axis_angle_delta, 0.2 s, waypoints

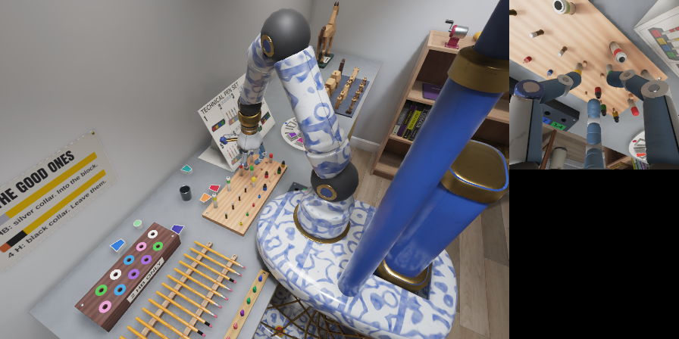R 383 -151 121, 0 0 -100, 15 -99 0, 36, tips 0 -26 147, 23 13 147, -23 13 146. Base. Camera 16 497 822, 33 -63 -70, -88 -48 2

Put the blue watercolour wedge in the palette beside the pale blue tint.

position: 3.0 6.1 0.3; rotation: 0.03 -0.02 1.00 15.2; gripper: 3.6; thumb: 0.0 0.0 0.0; index: 0.0 -0.1 0.0; middle: 0.0 -0.1 0.0
base: 0.0 0.0 0.0
